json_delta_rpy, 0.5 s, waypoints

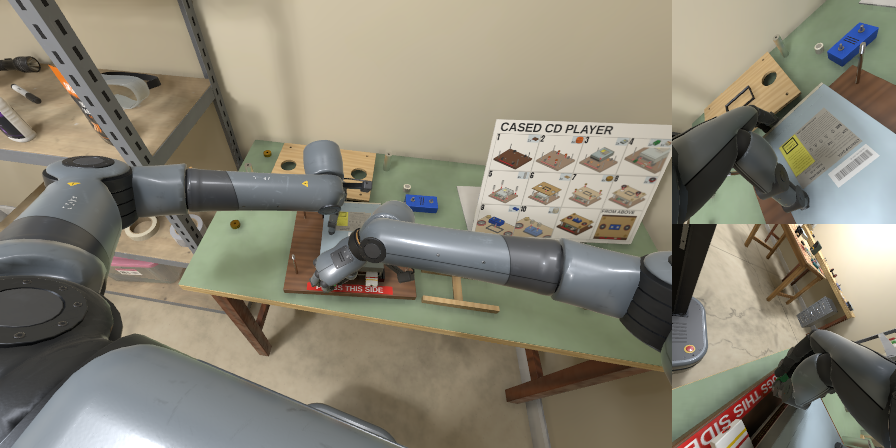R 401 129 876, 17 12 -98, -67 74 -3, 9, tips 19 35 122, 24 57 125, 6 64 125, -13 38 59. L 568 188 890, -28 -5 -96, -94 -18 29, 96, tips 17 9 122, 29 -108 122, 6 -107 125, -13 -40 67. Base. Camera 119 25 1494, 57 20 -80, 34 -94 0

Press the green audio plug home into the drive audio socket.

{"right": {"position": {"x": 3.1, "y": 0.3, "z": 0.4}, "rotation": {"roll": 0.1, "pitch": -0.3, "yaw": -0.1}, "grip": 0.00, "thumb": {"thumb_x": -0.7, "thumb_y": 2.0, "thumb_z": -0.6}, "index": {"index_x": -1.0, "index_y": -8.2, "index_z": -3.5}, "middle": {"middle_x": 0.0, "middle_y": -3.4, "middle_z": -1.4}, "ring": {"ring_x": -0.1, "ring_y": -0.2, "ring_z": 0.5}}, "left": {"position": {"x": -1.3, "y": -0.5, "z": -1.9}, "rotation": {"roll": 0.0, "pitch": -0.2, "yaw": -0.1}, "grip": 0.88, "thumb": {"thumb_x": 0.5, "thumb_y": -0.1, "thumb_z": 0.2}, "index": {"index_x": -1.2, "index_y": 10.4, "index_z": 3.5}, "middle": {"middle_x": 0.0, "middle_y": -0.5, "middle_z": -0.1}, "ring": {"ring_x": 0.1, "ring_y": 0.0, "ring_z": -0.1}}}
